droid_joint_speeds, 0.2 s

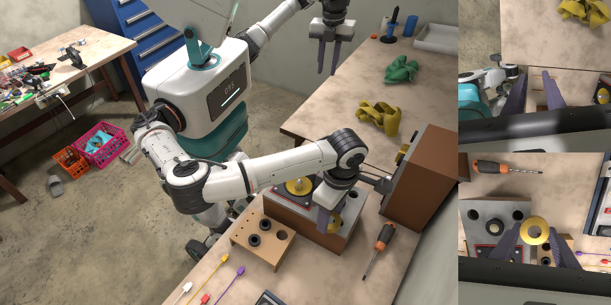R joints 106 29 -100 78 -76 91 -122, 536 -162 180, 0 0 -100, -17 -99 0, 57. L joints 138 67 -105 116 -60 108 -31, 335 310 297, 0 0 -100, 99 12 0, 31. Torso joints 269. Base. Camera 607 -577 853, -46 52 -72, 82 55 -12

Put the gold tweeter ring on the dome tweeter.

[-0.08, -0.58, 0.26, -0.25, -0.04, 0.14, -1.64, 0.59, 0.00, 0.00, 0.00, 0.00, 0.00, 0.00, 0.00, 0.76, 0.000, 0.000, 0.000, 0.00]
